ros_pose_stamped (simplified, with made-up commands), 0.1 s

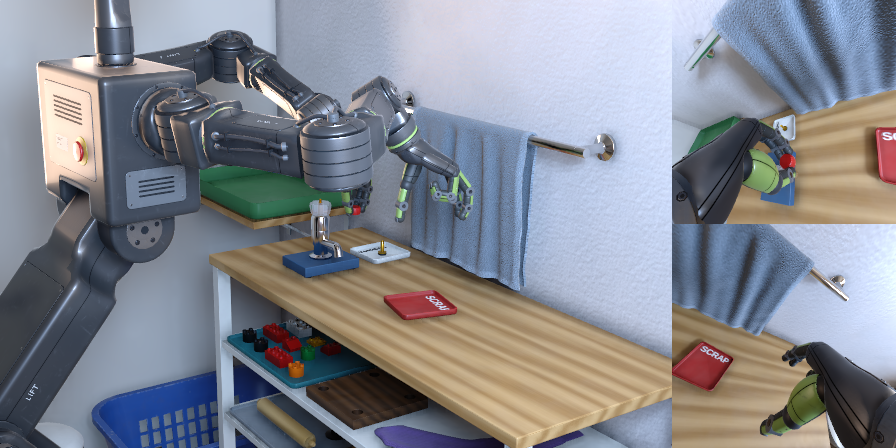R 412 -364 225, 0 1 -100, 93 -36 -1, 92, tips 15 -7 124, 24 101 125, 6 101 125, -10 40 66, -21 39 60. L 477 -63 160, 0 2 -100, -93 -37 -1, 16, tips 15 -32 124, 24 -62 125, 6 -63 125, -10 -43 56, -22 -41 51. Base. Camera -692 -1605 681, 57 78 -28, 81 -59 0
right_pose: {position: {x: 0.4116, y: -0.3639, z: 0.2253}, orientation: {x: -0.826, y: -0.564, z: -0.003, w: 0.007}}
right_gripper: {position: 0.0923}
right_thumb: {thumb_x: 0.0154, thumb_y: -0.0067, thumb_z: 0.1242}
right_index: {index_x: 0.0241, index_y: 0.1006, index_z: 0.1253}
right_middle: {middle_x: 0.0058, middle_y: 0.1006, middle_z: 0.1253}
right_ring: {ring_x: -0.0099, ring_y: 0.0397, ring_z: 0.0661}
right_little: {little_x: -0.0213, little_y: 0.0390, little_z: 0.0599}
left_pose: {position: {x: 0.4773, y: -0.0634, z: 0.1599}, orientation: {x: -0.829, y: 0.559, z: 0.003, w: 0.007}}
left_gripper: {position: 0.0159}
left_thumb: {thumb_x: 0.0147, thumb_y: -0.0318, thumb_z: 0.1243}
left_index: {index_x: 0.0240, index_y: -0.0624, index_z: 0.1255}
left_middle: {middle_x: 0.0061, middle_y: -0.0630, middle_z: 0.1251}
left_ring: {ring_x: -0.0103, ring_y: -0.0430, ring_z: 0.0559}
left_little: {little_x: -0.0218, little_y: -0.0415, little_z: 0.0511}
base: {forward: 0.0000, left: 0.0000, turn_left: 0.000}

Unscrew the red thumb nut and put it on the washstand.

right_pose: {position: {x: 0.4119, y: -0.3634, z: 0.2252}, orientation: {x: -0.825, y: -0.565, z: -0.003, w: 0.007}}
right_thumb: {thumb_x: 0.0153, thumb_y: -0.0069, thumb_z: 0.1241}
right_middle: {middle_x: 0.0058, middle_y: 0.1004, middle_z: 0.1253}
right_ring: {ring_x: -0.0102, ring_y: 0.0398, ring_z: 0.0664}
right_little: {little_x: -0.0206, little_y: 0.0392, little_z: 0.0599}
left_pose: {position: {x: 0.4748, y: -0.0938, z: 0.1234}, orientation: {x: -0.723, y: 0.691, z: 0.001, w: 0.007}}
left_gripper: {position: 0.0010}
left_thumb: {thumb_x: 0.0156, thumb_y: -0.0447, thumb_z: 0.1203}
left_index: {index_x: 0.0227, index_y: -0.0553, index_z: 0.1235}
left_middle: {middle_x: 0.0059, middle_y: -0.0560, middle_z: 0.1221}
left_ring: {ring_x: -0.0106, ring_y: -0.0433, ring_z: 0.0556}
left_little: {little_x: -0.0211, little_y: -0.0407, little_z: 0.0519}
base: {forward: -0.0001, left: 0.0001, turn_left: 0.000}
